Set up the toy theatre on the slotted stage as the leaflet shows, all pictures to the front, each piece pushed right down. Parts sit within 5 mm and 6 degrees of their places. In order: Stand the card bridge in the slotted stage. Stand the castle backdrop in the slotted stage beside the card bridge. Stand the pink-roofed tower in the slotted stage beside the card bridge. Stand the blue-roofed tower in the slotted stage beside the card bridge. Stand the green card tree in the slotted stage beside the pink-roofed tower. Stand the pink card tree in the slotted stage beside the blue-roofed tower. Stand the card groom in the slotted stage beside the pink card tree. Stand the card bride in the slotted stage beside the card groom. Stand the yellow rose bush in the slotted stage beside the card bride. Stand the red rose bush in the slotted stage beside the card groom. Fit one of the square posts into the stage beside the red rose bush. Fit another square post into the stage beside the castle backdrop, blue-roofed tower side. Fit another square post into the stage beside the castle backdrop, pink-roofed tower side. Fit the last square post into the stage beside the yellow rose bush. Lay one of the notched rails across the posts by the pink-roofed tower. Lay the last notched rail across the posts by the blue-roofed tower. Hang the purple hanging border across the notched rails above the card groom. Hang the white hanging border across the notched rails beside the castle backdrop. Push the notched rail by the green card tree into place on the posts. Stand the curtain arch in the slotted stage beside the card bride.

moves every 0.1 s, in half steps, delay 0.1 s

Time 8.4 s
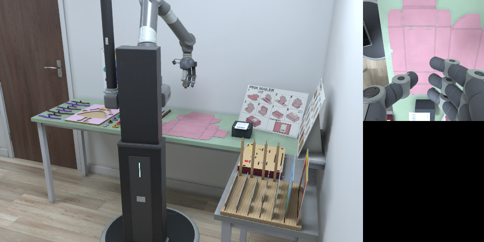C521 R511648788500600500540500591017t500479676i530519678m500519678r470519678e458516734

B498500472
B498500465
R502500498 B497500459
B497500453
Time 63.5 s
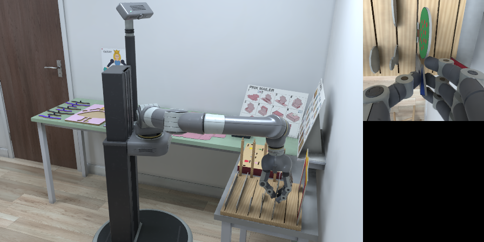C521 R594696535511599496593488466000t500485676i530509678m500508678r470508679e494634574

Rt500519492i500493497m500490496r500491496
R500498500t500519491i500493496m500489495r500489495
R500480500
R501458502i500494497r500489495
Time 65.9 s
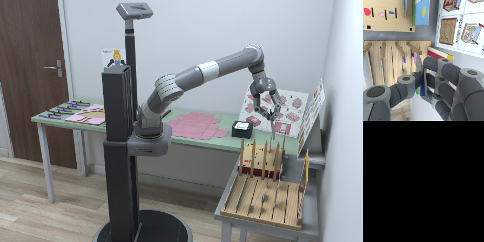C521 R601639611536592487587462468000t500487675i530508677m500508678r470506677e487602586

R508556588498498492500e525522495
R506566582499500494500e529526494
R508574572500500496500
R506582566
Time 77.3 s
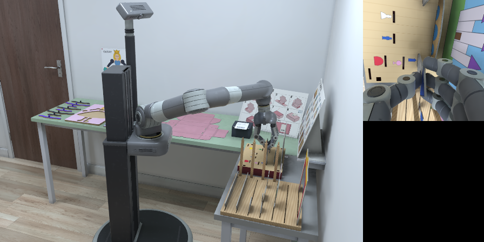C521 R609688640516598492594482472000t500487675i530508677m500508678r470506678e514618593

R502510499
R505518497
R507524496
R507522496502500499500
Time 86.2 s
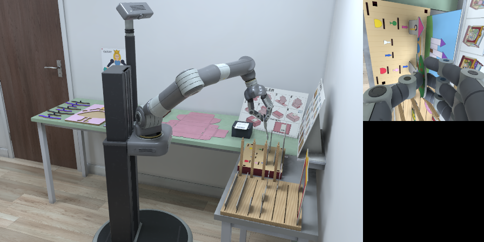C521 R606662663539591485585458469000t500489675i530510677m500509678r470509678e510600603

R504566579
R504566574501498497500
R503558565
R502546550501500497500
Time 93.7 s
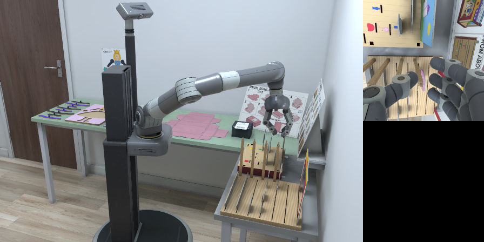C521 R613659607516599498593485467018t500479676i530519678m500520678r470519678e506607594

R500526433499500503500e502516487
R500546449499500503500e499524482
R499562459e497532476
R501574469e496538474
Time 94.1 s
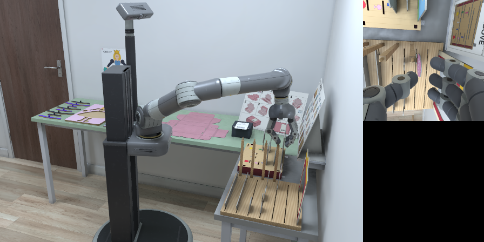C521 R613667593513599499593488467018t500479676i530519678m500520678r470519678e506613590

R500578477500502500500e496540474
R500564488
R500542496500500500500
R500518500
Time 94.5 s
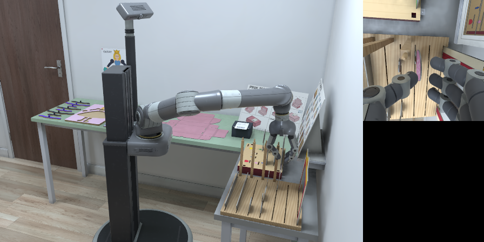C521 R613682589513599499593488466018t500479676i530519678m500520678r470519678e506619586

R498506501
hold
hold
R501508502t500504500i500496500m500496500r500495500
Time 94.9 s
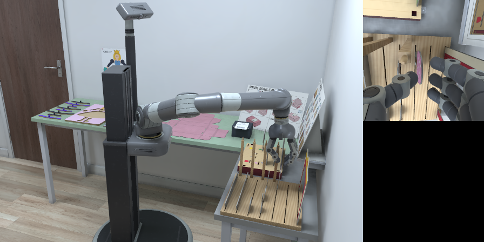C521 R613684589513599499593488466018t500479676i530519678m500520678r470519678e506620585

R501520502t500505500i500495500m500495500
R500532500t500505500i500495500m500495500r500495500
R498538501t500505500i500495500m500495500r500494500
R498532501t500505500i500495500m500495500r500494500
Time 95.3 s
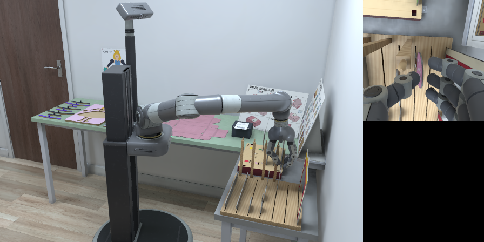C521 R613690589512599499593488466008t500484676i530514678m500514678r470513678e506622584

R500522500t500505500i500495500m500495500r500494500e499518491
R500512500t500505500i500495500m500495500r500495500
Rt500501500i500499500m500499500r500499500
Rt500507496i500497498m500497498r500495497
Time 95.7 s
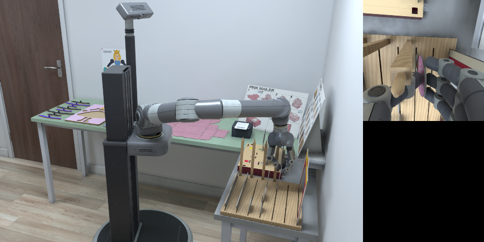C521 R613693589513599499593488466000t500487676i530510679m500510679r470510679e506625583

Rt500514492i500493496m500493496r500491495
Rt500519490i500490495m500491495r500489494
Ri500491496m500491496r500489495
R500496500
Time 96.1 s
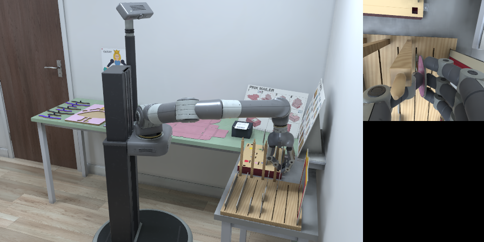C521 R613694589513599499593488466000t500488675i530509677m500509677r470509678e506625583

R500480500t500517492
R500460500
R500434500
R500412500e501460522
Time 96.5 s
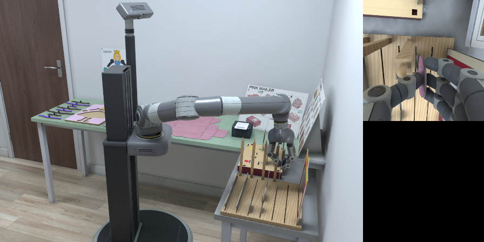C521 R613685589513599499593488466000t500488675i530509677m500509677r470509678e505620585

R498400501e502456527
R498398501e505454532
R499394503e508454537
R499394505e510454541
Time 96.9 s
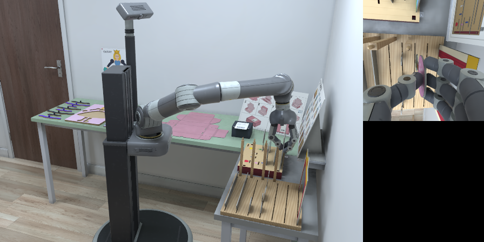C521 R613662589513599499593488466000t500488675i530509677m500509677r470509678e506610592

R497396511e511456542
R495402515499500498500
R492416521
R489434529499500498500
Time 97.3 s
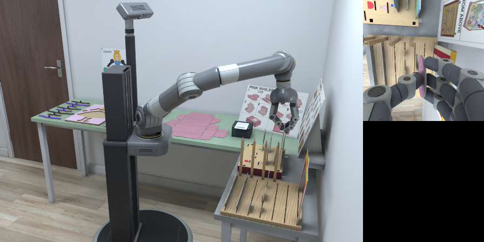C521 R611638594514599499593486466000t500488675i530509677m500509677r470509678e507600600

R485460541498500497500
R479480552497500495500e463480492
R473494565496500489500e446486476
R469508578495500484500e435488468
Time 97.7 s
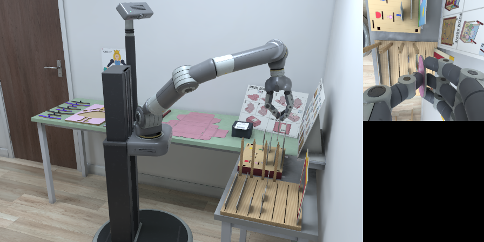C521 R607635604519598496592481467000t500488675i530509677m500509677r470509678e499595599

R466520585493500481500e434494467
R465530587494500478500e439504464
R466546585495500480500e452512466
R468560579494500482500e468518470
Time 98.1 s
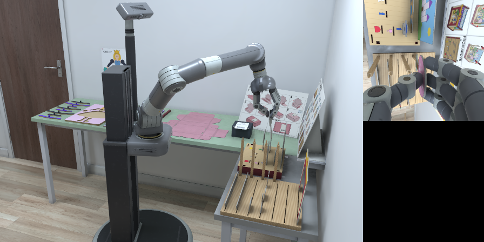C521 R600641623535593491588464468000t500488675i530509677m500509677r470509678e487595592

R471574573496500486500
R475582564499500491500
R479586552500498496500
R484594544501498497500e518530483
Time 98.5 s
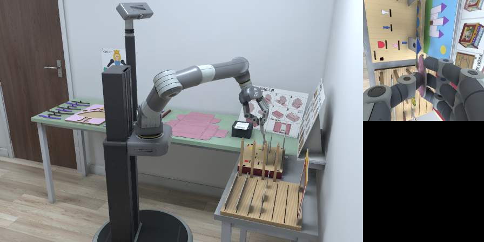C521 R594662639542590488584456469000t500488675i530509677m500509677r470509678e485599588

R489596532501500497500e522536482
R492592518e522536482
R495576507
R498554504
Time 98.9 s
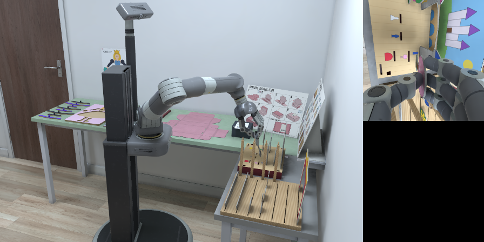C521 R593680642543589488584455469000t500488675i530509677m500509677r470508678e490606585

R498530501
hold
hold
R499500498499500498500
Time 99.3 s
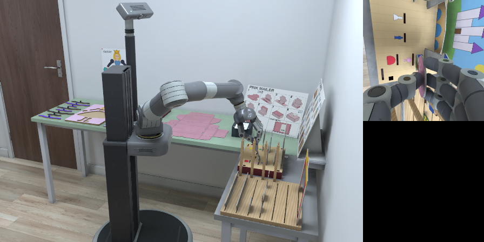C521 R593683642543589488584455469000t500488675i530509677m500509677r470508678e491608584

R492508502495500491500
R482514506493500483500
R477516509493498481500
R477518509493498481500
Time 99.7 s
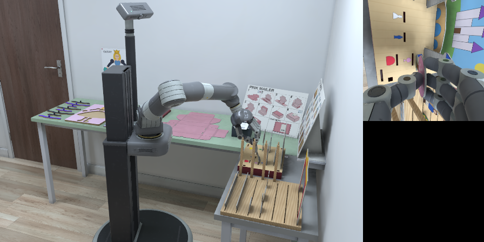C521 R590685643552584485579445472000t500488675i530509677m500509677r470508678e487607583

R479518508491500480500
R480516509492500482500e495498499
R483512507496498489500
R488510503
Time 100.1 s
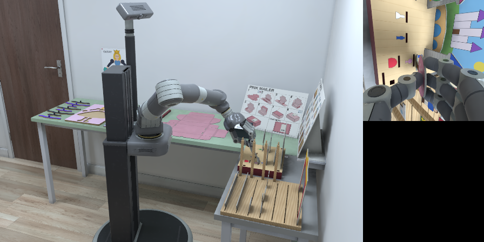C521 R585689645563575481571434476000t500488675i530509677m500509677r470508678e486606583

R490508503
R490506503501500502500
R507498496504502514500
R524488490509502527500
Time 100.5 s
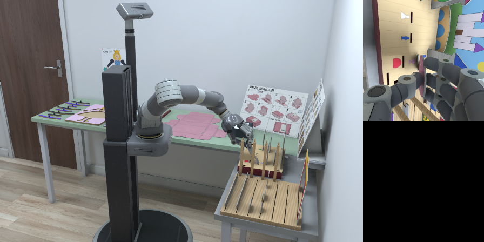C521 R586689645557580482576440474000t500488675i530509677m500509677r470508678e486606583

R535486489512500532500
R537488488511500531500
R539492487509500527500
R539496487510500524500
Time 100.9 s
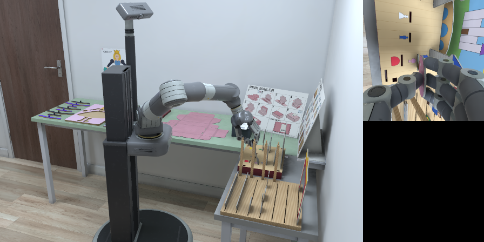C521 R592687643540591488586458470000t500488675i530509677m500509677r470508678e492607585

R537498488509500523500
R532500488507500519500
R519502493504500511500
hold
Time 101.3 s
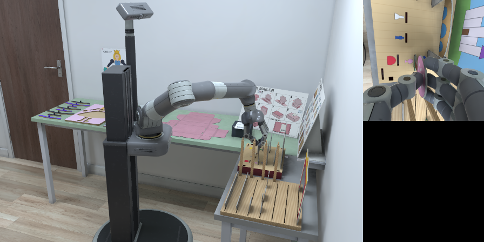C521 R598686641527596494591472468000t500489675i530509677m500509677r470508677e499608588

hold
R502504499
hold
R502508499498500497500
R502512499497500495500
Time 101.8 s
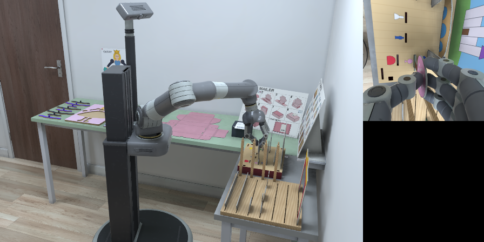C521 R598686641528596494591472469000t500489675i530510677m500509677r470508677e499608588

R501514497499500494500e497512490
R503514498498500492500e496512489
R503514498498500492500
R503514498498500492500
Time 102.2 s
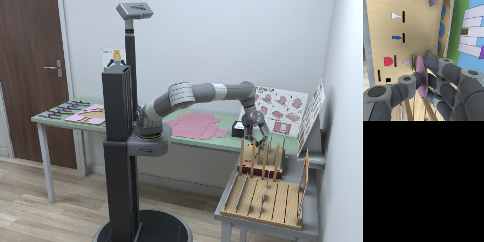C521 R599688641532594492589467469000t500489675i530510677m500510677r470508677e499610587

R502514499496500493500i500489496
R502512499496500493500
hold
R502512499
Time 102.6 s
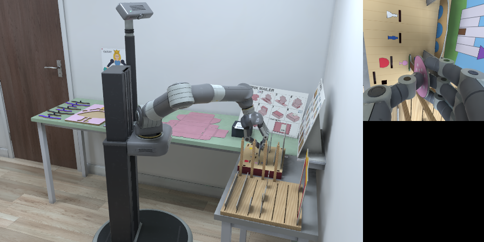C521 R599689640537592490587462470000t500489674i530510678m500510677r470509678e498610586

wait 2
Rt500512495i500491496m500493497r500492497
Rt500504498i500497499m500497499r500497499
Rt500499500i500501500m500501500r500501500
Rt500498500i500502500m500502500r500502500
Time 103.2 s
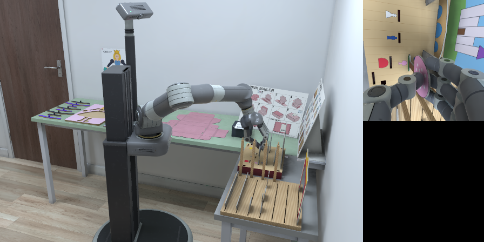C521 R599689640537592490587462470000t500489674i530513678m500512678r470511678e498610586

Rt500496501i500503500m500503500r500503500
Rt500495501i500503500m500503500r500503500
Rt500493501i500504500m500504500r500506500
Rt500494501
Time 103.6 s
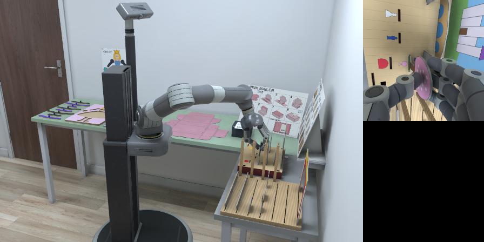C521 R599690640537592490587462470008t500484675i530516678m500515678r470514678e498610586

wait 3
Rm500501500
hold
hold
R500480500t500498500i500502500m500502500r500502500
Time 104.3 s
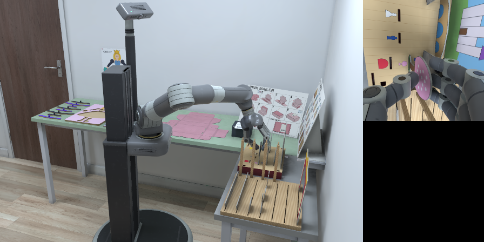C521 R599690640537592490587462470014t500480675i530518678m500517678r470518678e498610586

R500460500
R500444500
R501438497e485480506
R499446491
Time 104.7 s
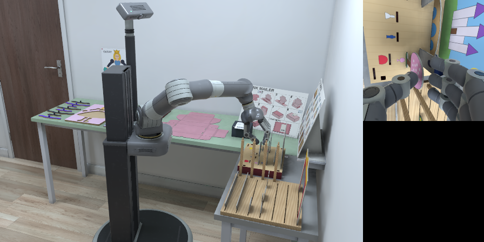C521 R599679640537592490587461470017t500479675i530519678m500519678r470519678e495606588

R500458477
R500456453
R499450431
R499446415499500503500e461492488
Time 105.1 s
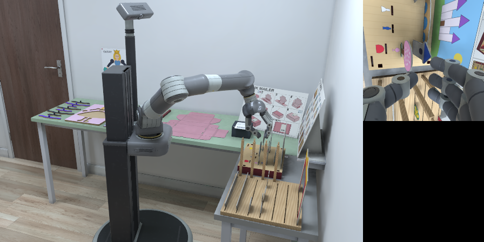C521 R599667628537592490587462470018t500478675i530519678m500519678r470520678e489602587

R499450408499502503500e466496490
R500464401499502503500e469498490
R499476396498502504500e473500490
R499490399e480506489
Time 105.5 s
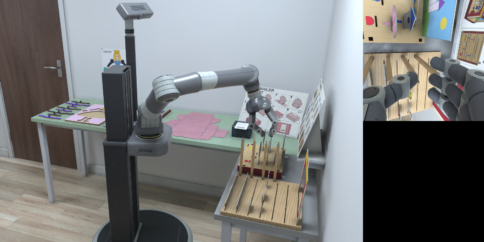C521 R599659605534593489588464469018t500478675i530519678m500519678r470520678e482602584

R499500408498502501500e483510487
R498504429e489510490
R500508453e493508492
R501528478498500501500e499514491
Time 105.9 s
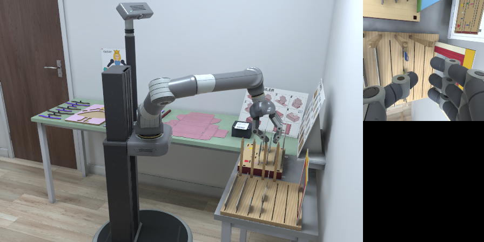C521 R599660592534593489588464469018t500478675i530519678m500519678r470520678e479605582

R501552495e502520487
R500578500e502532480
R499594503e502542476
R498600501e505544476
